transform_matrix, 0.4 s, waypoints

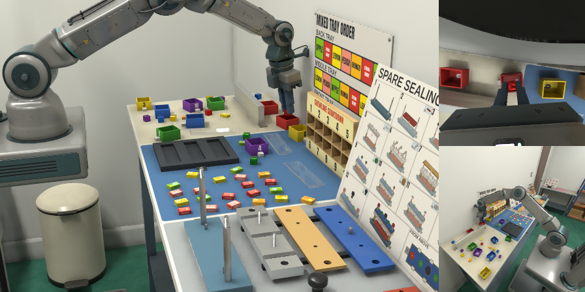R 745 54 56, 16 4 -99, 25 -97 0, 17. Base. Camera 205 -1472 558, 20 91 -36, 97 -22 -3
matrix: 0.956 0.246 0.160 0.745 0.243 -0.969 0.041 0.054 0.165 -0.001 -0.986 0.056; gripper: 0.017
base: 0.000 0.000 0.000

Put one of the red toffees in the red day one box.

matrix: 0.956 0.246 0.161 0.745 0.243 -0.969 0.041 0.054 0.166 0.000 -0.986 0.025; gripper: 0.012
